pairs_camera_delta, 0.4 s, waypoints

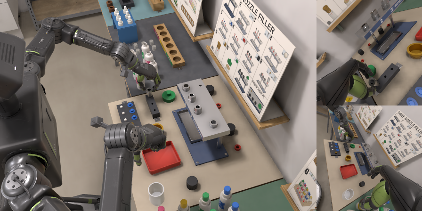R -32 136 1008, 5 68 73, 56 -63 54, 72, tips 15 3 125, 24 90 126, 6 90 126, -10 40 66, -22 39 59. L -41 -78 1506, 5 67 74, -100 5 2, 29, tips 15 -25 124, 24 -68 126, 6 -68 126, -10 -40 66, -21 -39 59. Base. Camera 1151, -5 -67 -74

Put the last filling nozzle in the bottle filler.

R: position x=+0 y=+0 z=+0 grip=+1 thumb thumb_x=+0 thumb_y=+0 thumb_z=+0 index index_x=+0 index_y=+0 index_z=+0 middle middle_x=+0 middle_y=+0 middle_z=+0 ring ring_x=+0 ring_y=+0 ring_z=+0 little little_x=+1 little_y=+0 little_z=+0 | L: position x=+1 y=+4 z=+4 rotation rx=+0.0 ry=+0.0 rz=+0.0 grip=-23 thumb thumb_x=+0 thumb_y=-3 thumb_z=+0 index index_x=+0 index_y=+7 index_z=+0 middle middle_x=+0 middle_y=+7 middle_z=+0 ring ring_x=+0 ring_y=+0 ring_z=+0 little little_x=+0 little_y=+0 little_z=+0 | base forward=+0 left=+0 turn_left=+0.0
